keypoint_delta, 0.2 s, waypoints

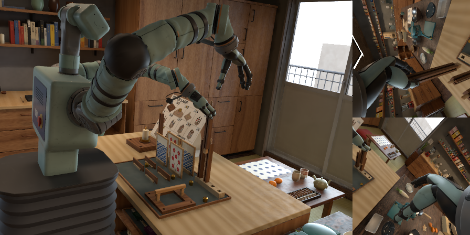R 174 139 893, 0 100 0, 85 0 53, 81, tips 13 -10 103, 18 89 104, 3 89 105. L 159 316 1224, 58 71 40, -58 1 82, 15, tips 12 -29 105, 18 -57 106, 3 -55 106. Base. Camera 664, 2 27 96, 100 -8 0

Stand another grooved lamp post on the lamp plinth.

R500500500 L471473529488504501475504528t500487496i500506499m501507497
